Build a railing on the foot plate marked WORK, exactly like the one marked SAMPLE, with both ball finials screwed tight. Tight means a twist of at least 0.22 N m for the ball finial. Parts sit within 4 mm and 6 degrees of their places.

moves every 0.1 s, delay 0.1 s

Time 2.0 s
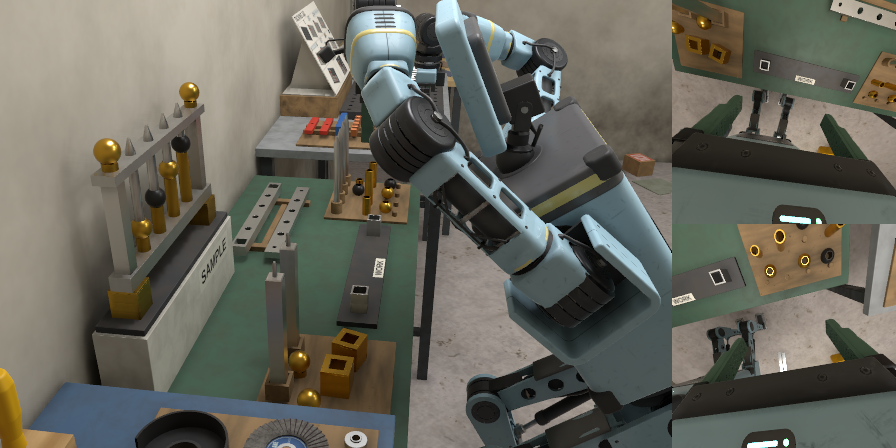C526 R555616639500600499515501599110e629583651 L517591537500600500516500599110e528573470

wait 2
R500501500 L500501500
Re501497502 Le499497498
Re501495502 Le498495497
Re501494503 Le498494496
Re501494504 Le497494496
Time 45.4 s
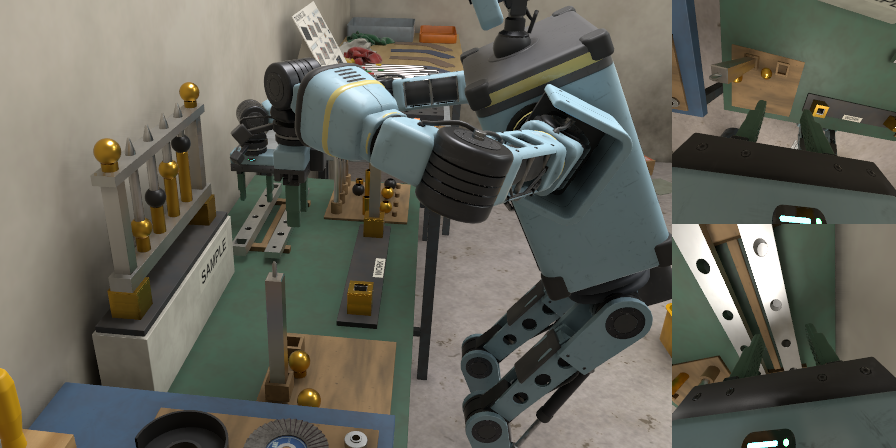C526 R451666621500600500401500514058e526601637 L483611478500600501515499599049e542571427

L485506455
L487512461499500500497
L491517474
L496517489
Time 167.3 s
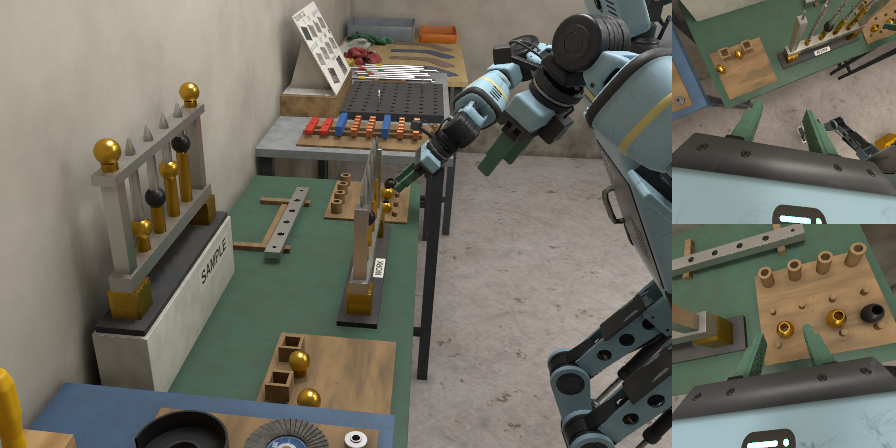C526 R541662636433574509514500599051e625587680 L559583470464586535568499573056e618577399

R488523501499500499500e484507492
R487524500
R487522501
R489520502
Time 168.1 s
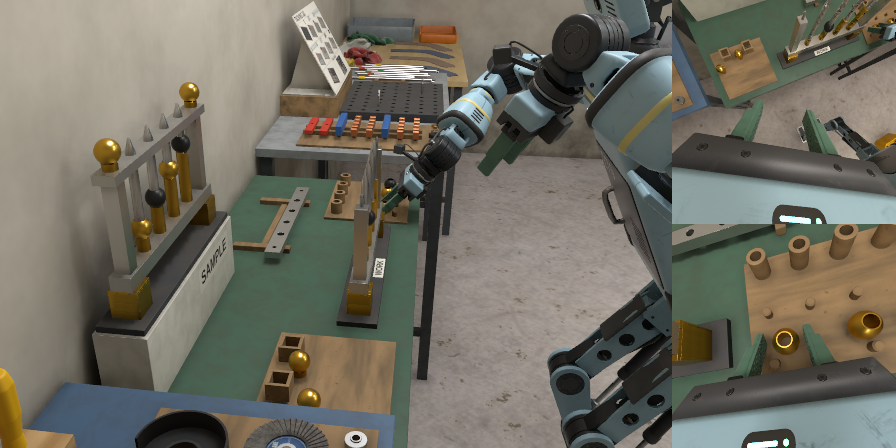C526 R533678637434574508514501599051e616593675 L559583470464586535568499573056e618577400

R500500500500500500460
R500500500500500500460
R500500500500500500460
R500500500500500500462
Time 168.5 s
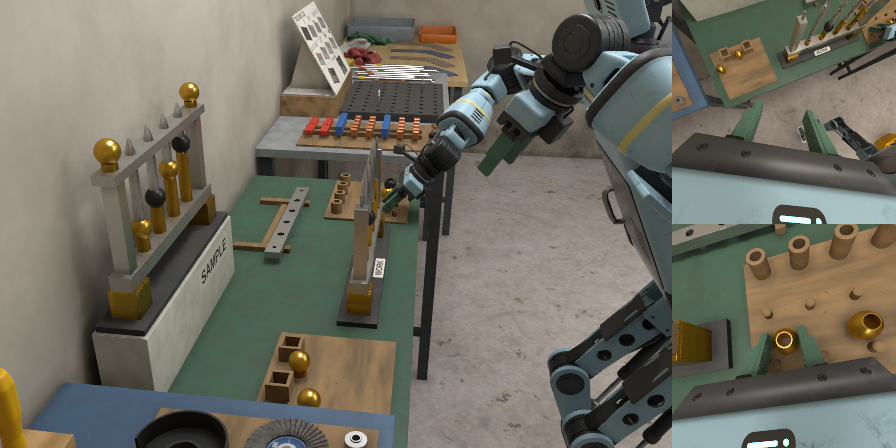C526 R533678637434574508513501599034e616593675 L559583470464586535568499573056e618577400

hold
R500493500
R501485500
R501474497e504484503
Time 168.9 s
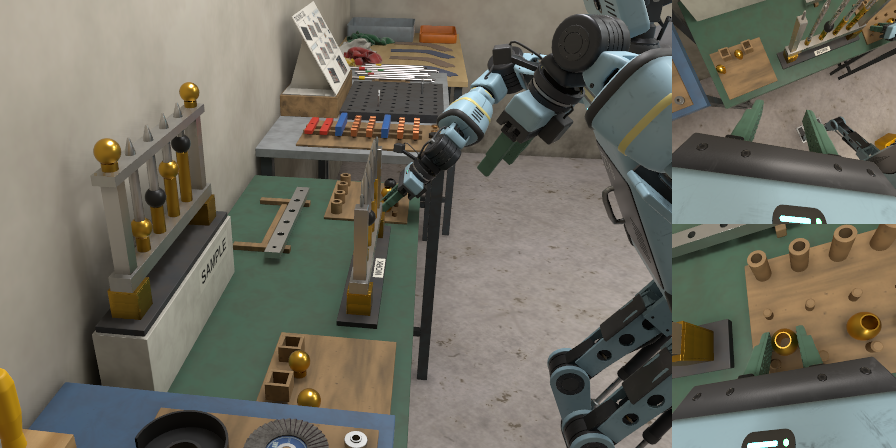C526 R533675637434574508514501599034e617592676 L559583470464586535568499573056e618577400

R501466491e501480501
R502464479e496480498
R504468465
R503469458
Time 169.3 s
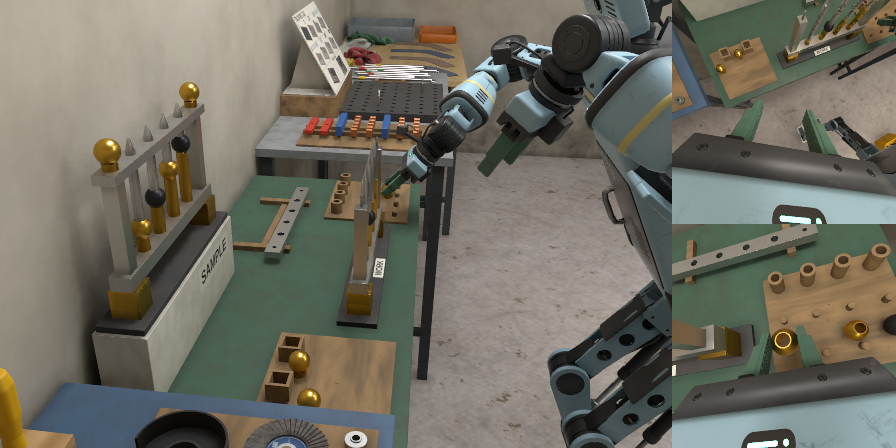C526 R534660628434574508513501599034e616584675 L559583470464586535568499573056e618577400

R504470456
R504471456e478485483
R504471456e475483478
R502471456e475483476
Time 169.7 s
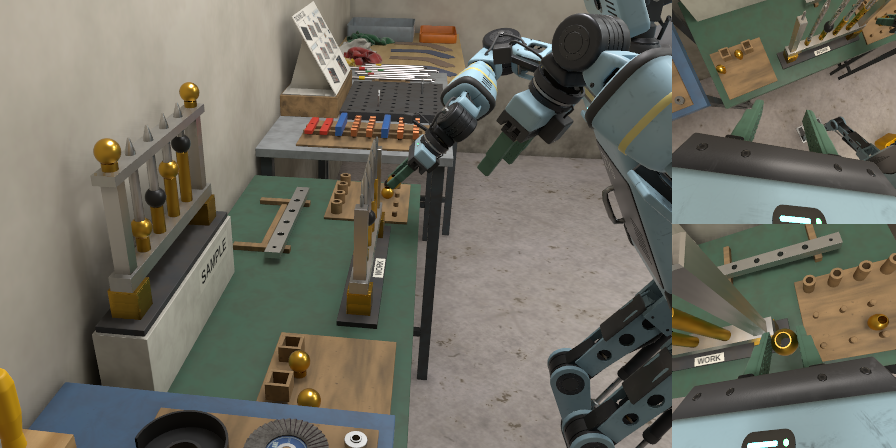C526 R535647608434574508514501599034e606577667 L559583470464586535568500573056e618577400

R500471456500500500500e475482473
R497470456e475481470
R497472456e477483467
R494470457e479483467
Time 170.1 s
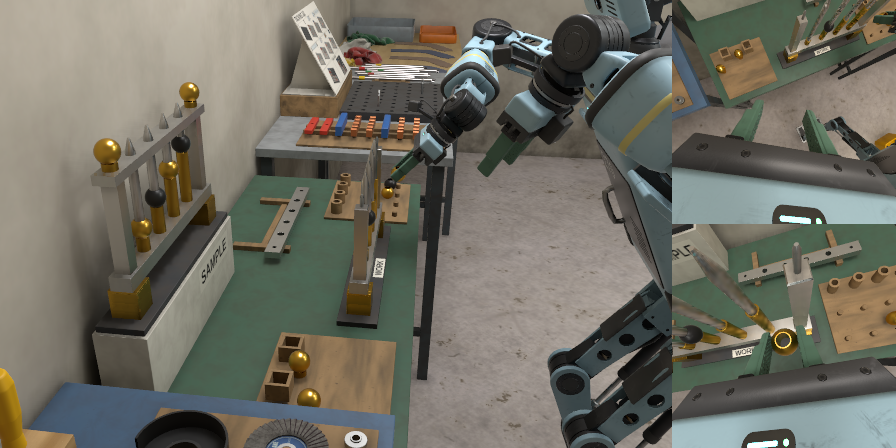C526 R535634589434575508514501599034e595570654 L559583470464587535568499573056e618577400

R491470457e481482465
R489471458e483483463
R487471458e485485463
R484470459e487486461
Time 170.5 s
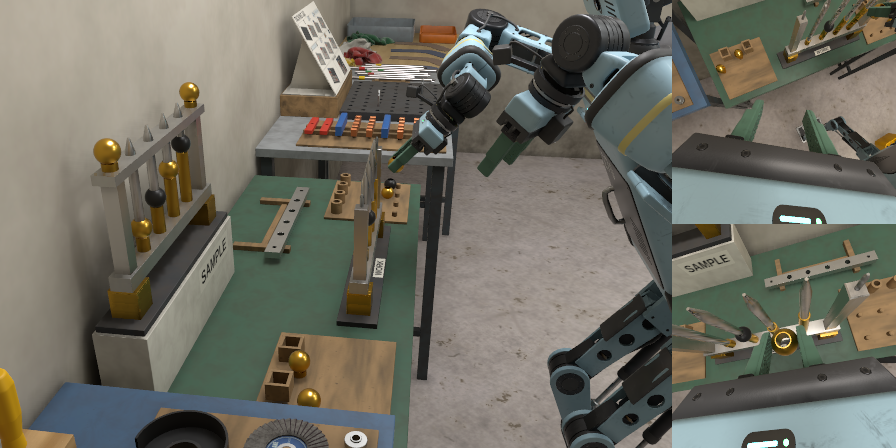C526 R530621570434575509514501599034e587562638 L559583470464587535568499573056e618577400

R483471459e489487461
R482472460e491489460
R480471460
R480472460
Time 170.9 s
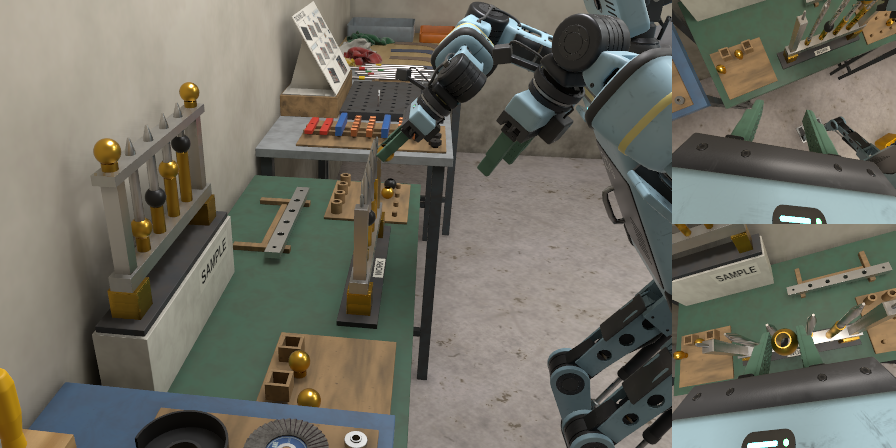C526 R521609552434575508514501599034e583558620 L559583470464587535568499573056e618577400

R481472461
R483484466
R486498472e497504468
R491510483e498505481
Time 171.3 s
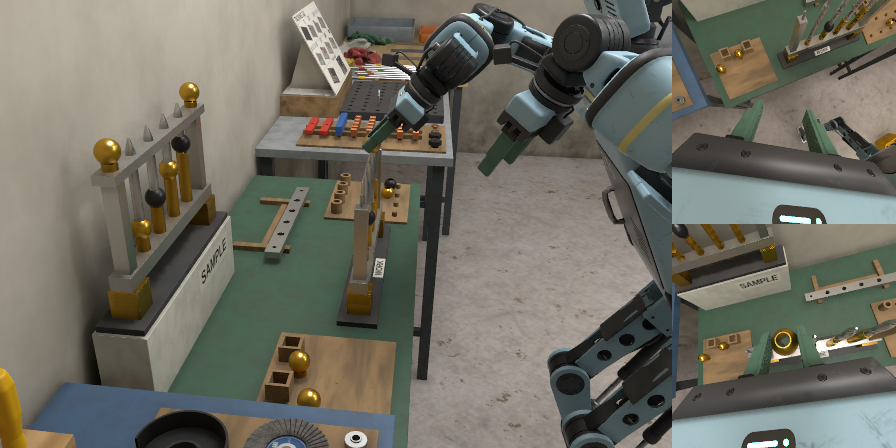C526 R514602537434575508514501599034e581557603 L559583470464586535568500573056e618577400

R496516493
R499513499
R500505500
hold
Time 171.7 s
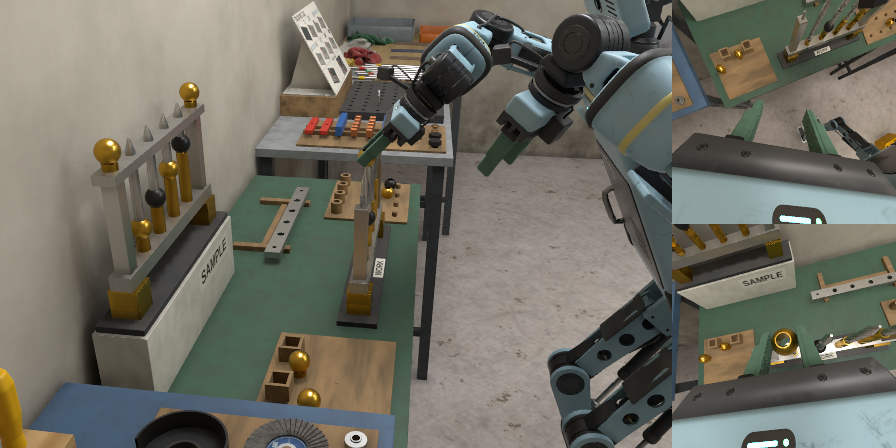C526 R513606535434574508513501599034e581560601 L559583470464586535568499573056e618577399

hold
R499506501
R499512501
R499516501
R500518500
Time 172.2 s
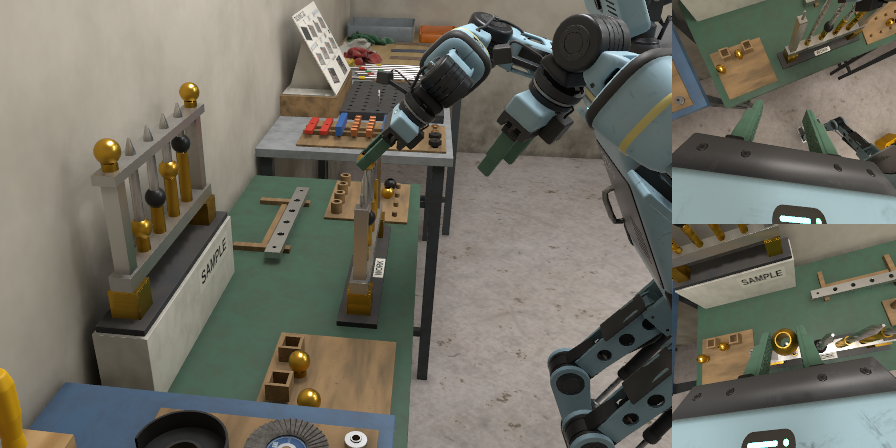C526 R513610536434574508513501599034e580562602 L559583470464586535568499573056e618577399

R500521500500501501500
R500523500e498508498
R500530500
R501536500
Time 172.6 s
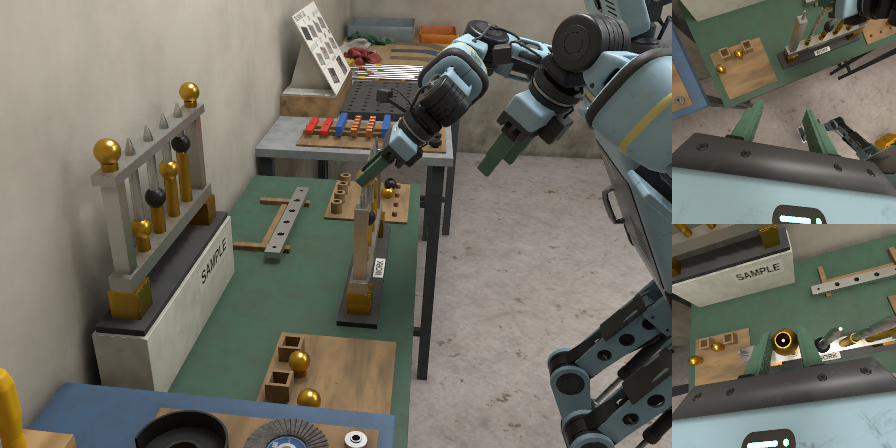C526 R513620536433574509514501599034e578567601 L559583470464586535568499573056e618577400

R500539500
R500540500e497519497
R500540500
R501538500
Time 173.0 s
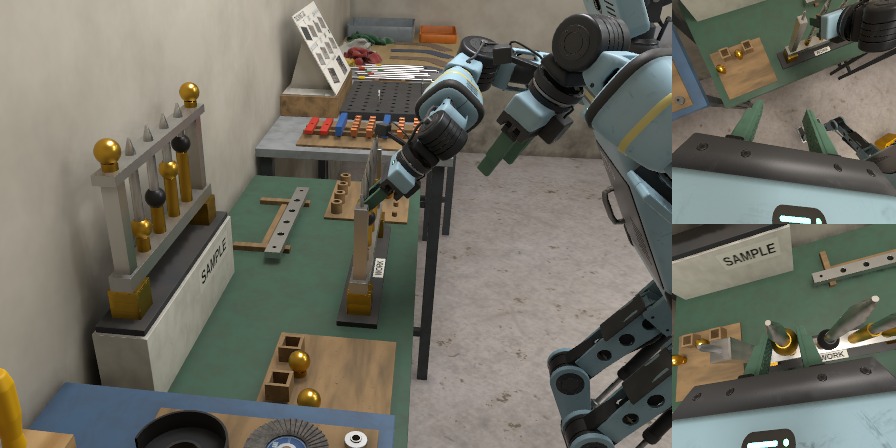C526 R513637536433574509514501599034e577576600 L559582470464586535568500573056e618577399

R501533500
R500523500
R500517501
R501512500e500504498
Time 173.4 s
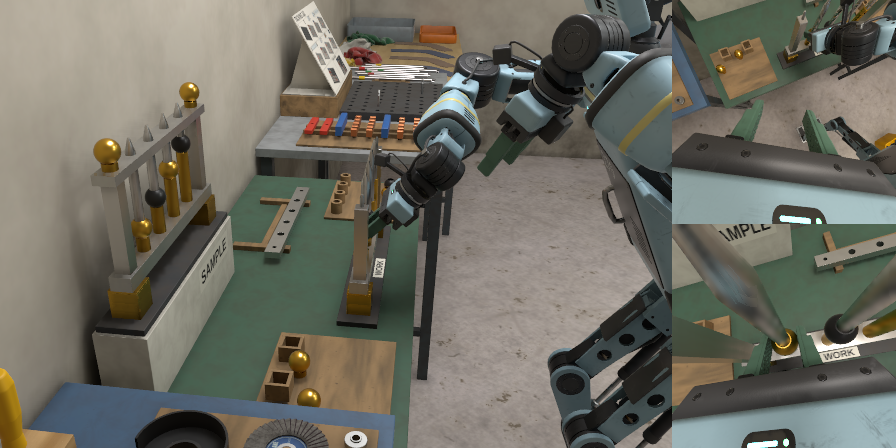C526 R513650536433574509515501599034e576583599 L559583470464586535568499573056e618577399

R501506500
R500501500
R500501500
hold
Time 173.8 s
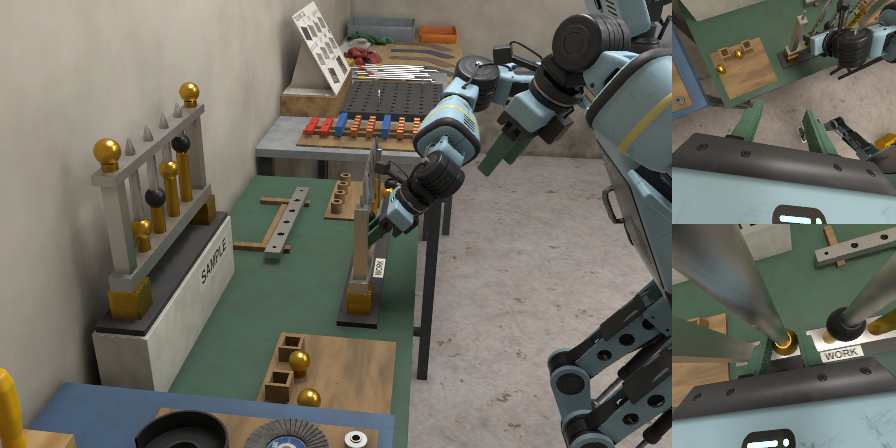C526 R513652536433574509514501599034e576583598 L559583470464586535568499573056e618577399

R500501500500500500515
R500501500500500500514
hold
hold
R501499500
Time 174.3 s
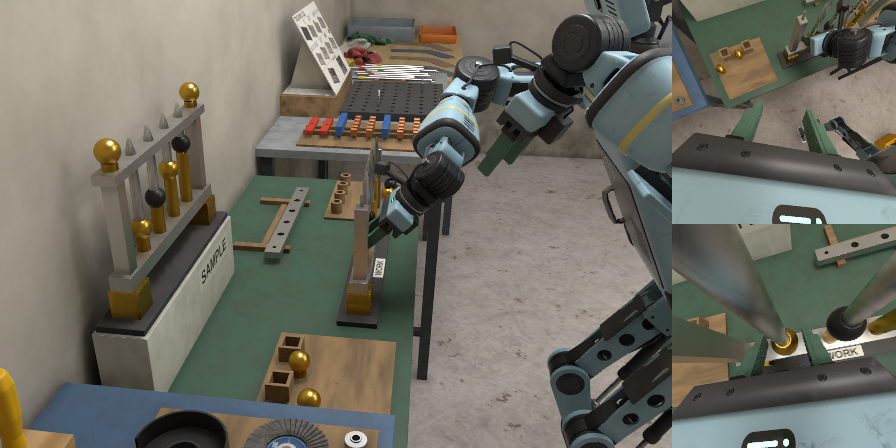C526 R513653536433574509514501599048e576584598 L559583470464586535568499573056e618577399

R506493499
R511486498
R516477498
R519471499
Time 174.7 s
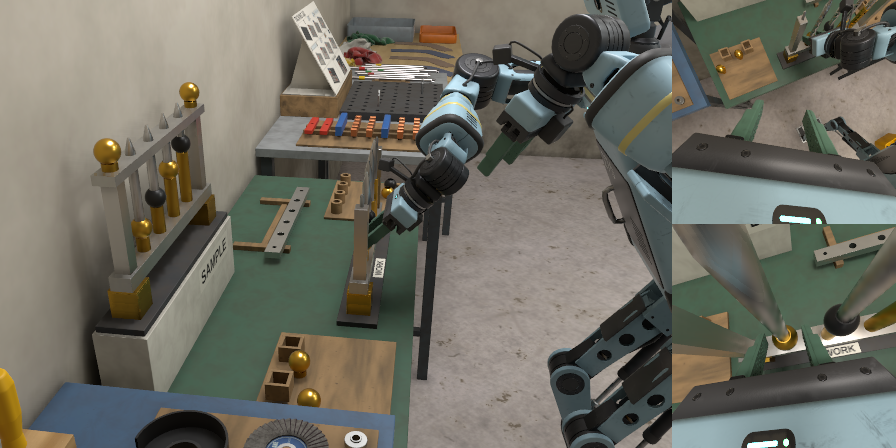C526 R517648535433574509514501599048e576580600 L559583470464586535568499573056e618577399

R517473505e502478509
R514480513
R519492527
R527503537501500500504
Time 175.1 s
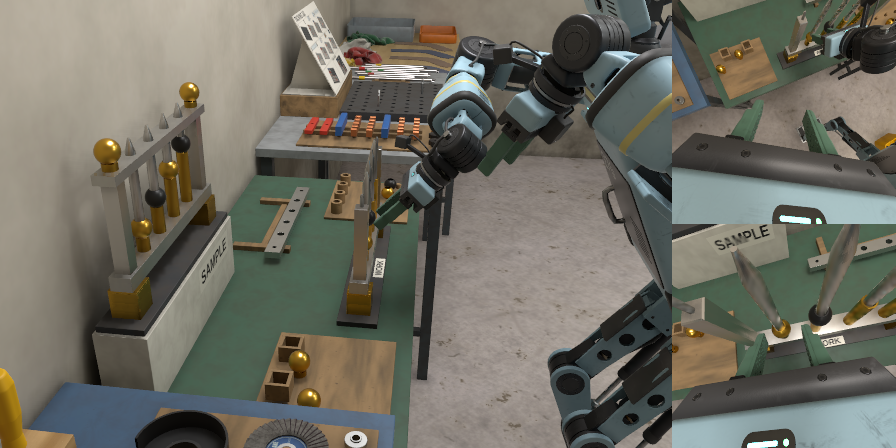C526 R524638539433574509514501599048e577572608 L559583470464586535568499573056e618577399

R531509542e505495540
R532510543e508494540 Le500500500
R532510543e509497539
R531508543500500500500e512499539
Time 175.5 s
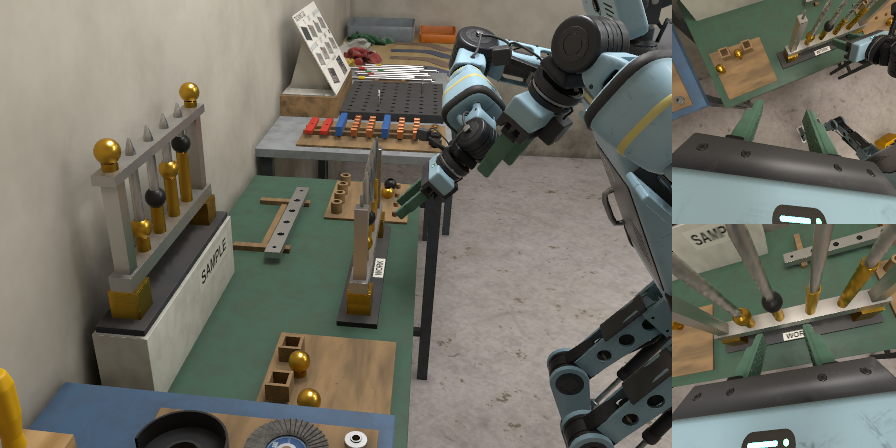C526 R538641557433574509514501599052e581570626 L559582470463586535568500573056e618577400

R530512545e514501543
R525508546e517499542
R522512549e521504544 Le498503500
R518510550e526503545
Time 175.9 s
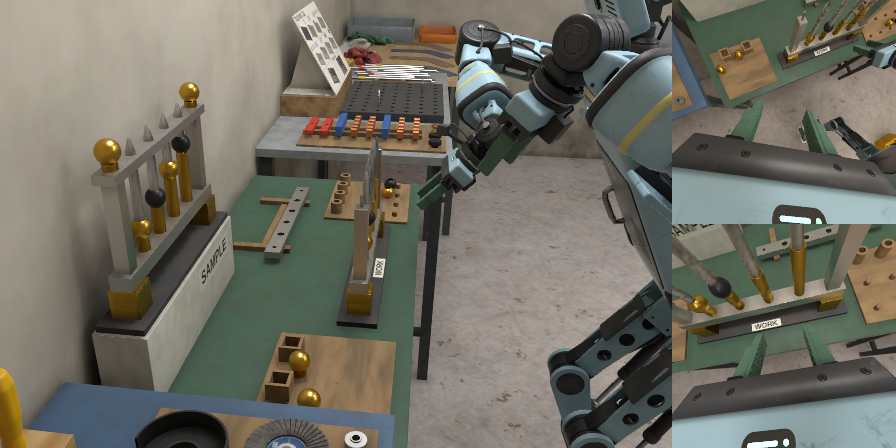C526 R551646580433574509514501599052e588571645 L559583470464586535569499573056e618578400

R514509551e531503546
R510511552e538511549 Le500500499
R505511552e546520552
R502511553e554527550
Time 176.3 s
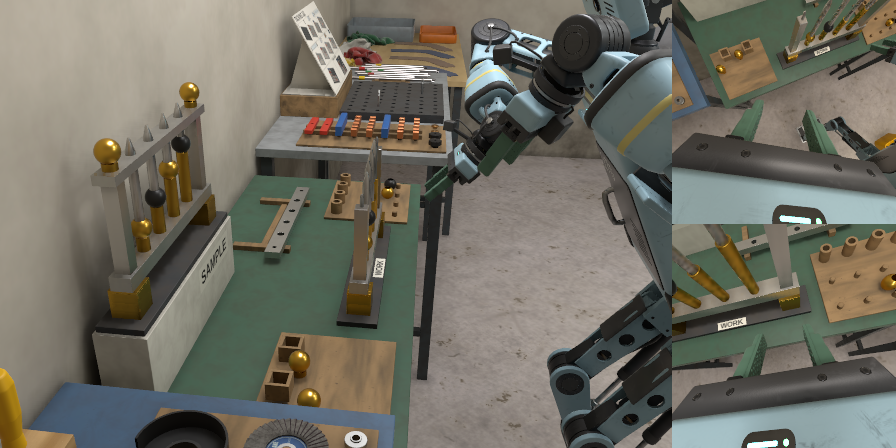C526 R556649600433574509514501599052e605576666 L559583470464586535569499573056e618578400

R499511554e556525541
R495510553501500500500e554518533
R492510553e550516524
R490509552e544509518
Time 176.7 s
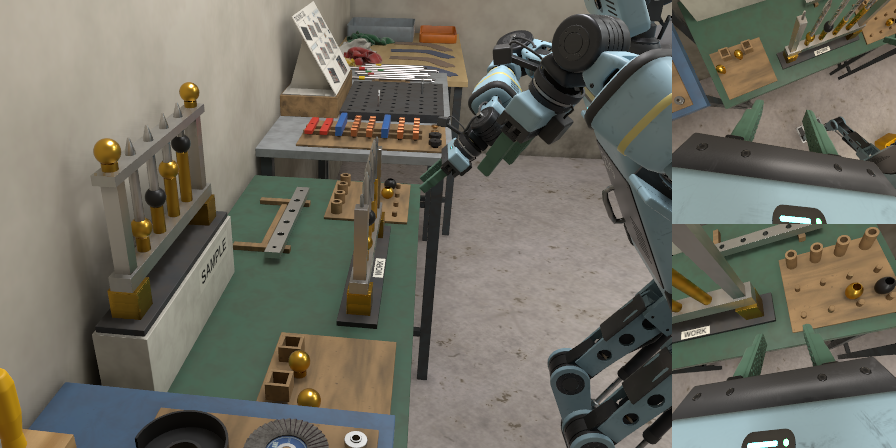C526 R555654623433574509513500599052e629585682 L559583470464586535569499573056e618578400

R488509552e535502512
R486509551e528504508
R485509550e524508506
R486509547e515506503
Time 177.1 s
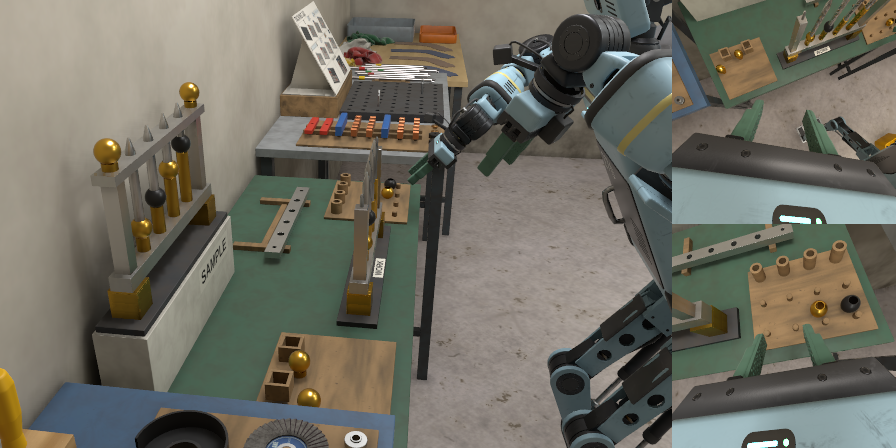C526 R549658646433573509514500599052e642587686 L559583470464586535568499573056e618578400

R489506536e509501502
R493504523e504499501
R497502511
hold
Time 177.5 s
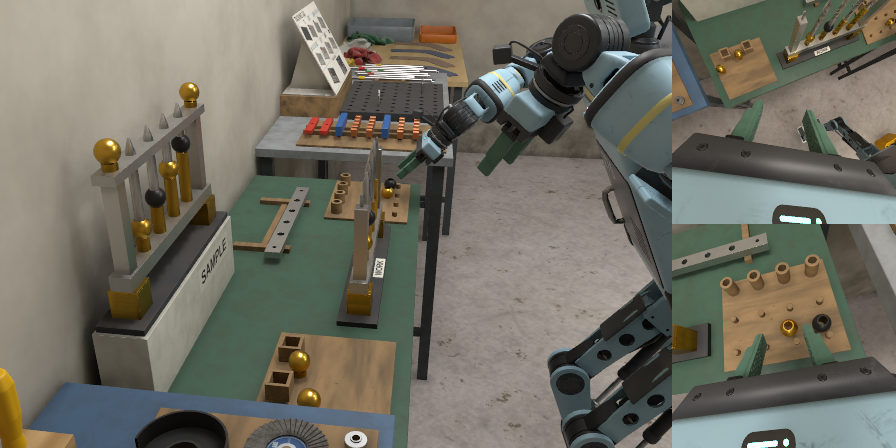C526 R545661660432573509514500599052e644587686 L559583470464586535568499573056e618577400

hold
hold
R496506500500500499500
R493513501
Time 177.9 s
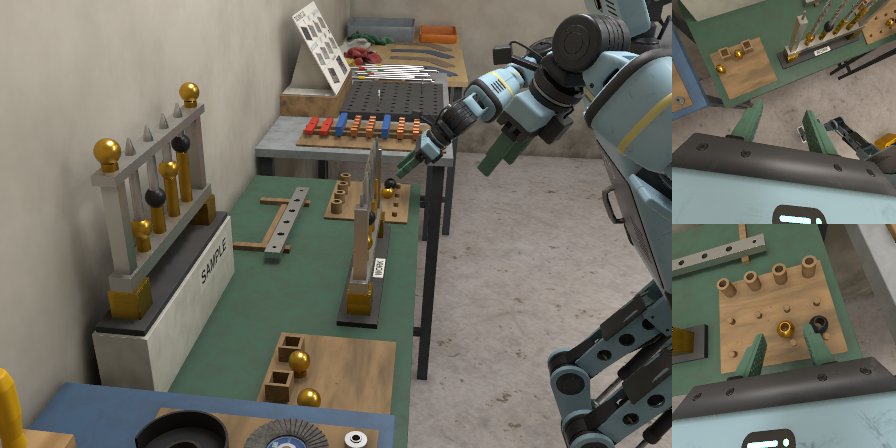C526 R544662660433573509514500599052e643588686 L559583470464586535568499573056e618577400

R489519501499500499500
R487522501
R487523501
R488523502
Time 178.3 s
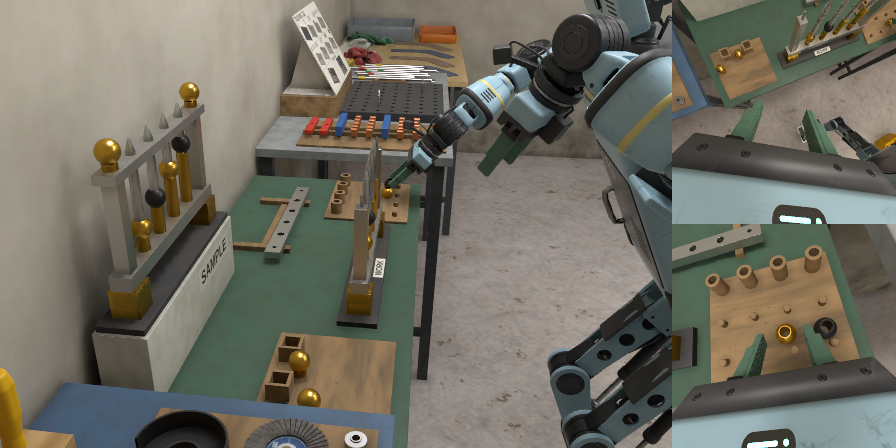C526 R539671661433574509514501599052e636590684 L559583470464586535568499573056e618577400

R490519502
R492514501
R495507500
hold
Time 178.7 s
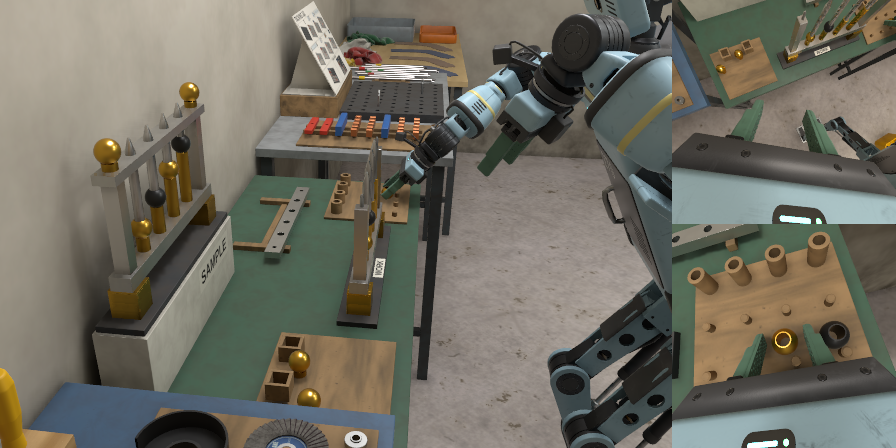C526 R535678661434574509514501599052e631593682 L559583470464586535568499573056e618577400

hold
R501500500500500500460
R500500500500500500460
R500500500500500500460
